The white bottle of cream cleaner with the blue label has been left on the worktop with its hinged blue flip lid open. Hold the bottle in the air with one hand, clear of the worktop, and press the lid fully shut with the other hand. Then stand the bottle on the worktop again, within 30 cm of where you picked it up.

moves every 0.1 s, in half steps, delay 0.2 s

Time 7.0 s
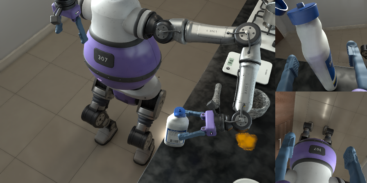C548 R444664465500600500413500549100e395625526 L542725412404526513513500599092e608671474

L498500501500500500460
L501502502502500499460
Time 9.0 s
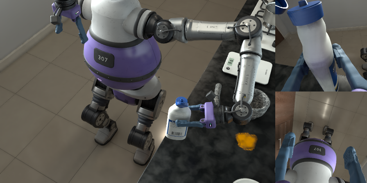C548 R444665465500600500413500549100e395625526 L540713412404526513513500599044e608666477

R529510475496500488460 L448482541500508500500
R539514466494500487460 L431480552500508500500
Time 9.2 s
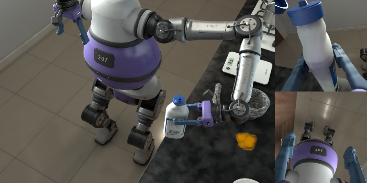C548 R446665463502600499413502549097e395625525 L537712414404526514514500599044e608665478

R548516457492500483460 L423478561500510500500
R555518451489500480460e520516471 L419478565501512502500e497488502
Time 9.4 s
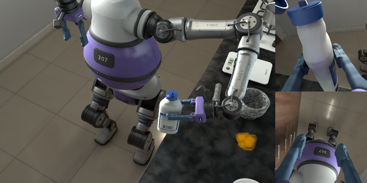C548 R450666460507600497413507549060e396626523 L530710419405526517517500598044e608664479

R557520447488500479460 L419480565501512502500e495490497
R559520446488500479464 L417484566500512500500
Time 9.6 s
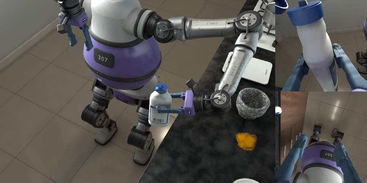C548 R455668455513599494414514549048e397629519 L521708426406526521522500598044e608663480

R560518447488500479500 L417486566498512501500
R559518448489500480500 L417490566500512503500
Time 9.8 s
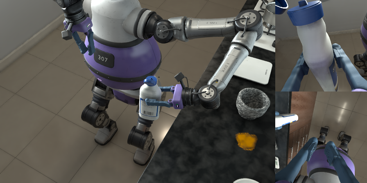C548 R462671449521597490415523548012e400630516 L512707433407526525526500597044e608662480

R552516453491500482500 L419496565501512502500
R543514461492500483500 L428498557500510500500
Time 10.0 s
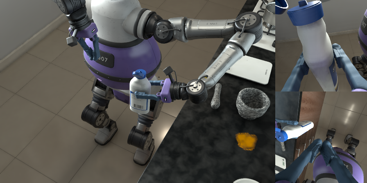C548 R469673443528595487417531547000e402634512 L503705441408526529531500595044e607663478

R532510469493500488500 L441496547500508500500
R522506480494500492500 L458496531500506500500
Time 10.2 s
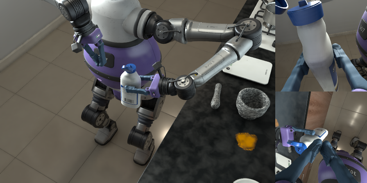C548 R474674438534593484419537546000e405637509 L494705448409526534535500594044e607667474

R514504489496500495500 L475496517
R506502495 L489498509
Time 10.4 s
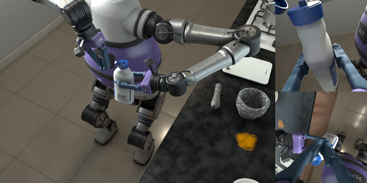C548 R477675435538591482421542545000e407639506 L488705452411526536538500593044e606672471

R502500499499502498500 L497498502501500502500
hold
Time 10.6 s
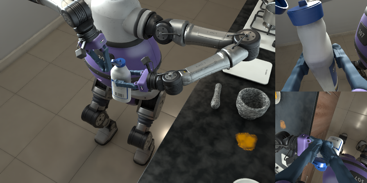C548 R479676434539590482421543544000e407640506 L486705454411526537538500592044e606675468

hold
R502500509
